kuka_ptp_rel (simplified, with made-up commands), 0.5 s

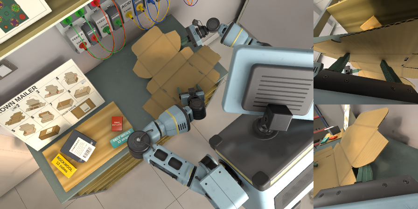R joints 96 26 -53 55 119 -57 110, 720 -111 41, 29 89 -35, 95 -32 -1, 0. L joints 118 28 -102 128 -153 71 -94, 494 4 18, 67 -36 -64, 48 88 0, 90. Torso joints 323. Base. Camera 218 367 1165, 26 -15 -95, -61 -79 -4

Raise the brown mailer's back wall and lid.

R: PTP_REL {A1 2.23, A2 6.61, A3 0.35, A4 11.90, A5 5.86, A6 -12.08, A7 1.86}
L: PTP_REL {A1 -0.11, A2 -0.01, A3 -0.08, A4 0.03, A5 -0.15, A6 0.02, A7 0.07}
SET_torso({t1 0.9})
